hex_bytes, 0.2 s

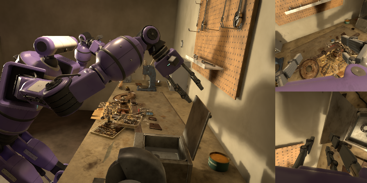R 209 185 707, 70 71 -4, -71 71 4, 48. L -167 167 1410, 82 51 -25, -29 -1 -96, 128. Camera 1370, 2 27 96, 100 -6 0

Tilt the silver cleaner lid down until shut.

8018338A38008008009FD800800800800800800000
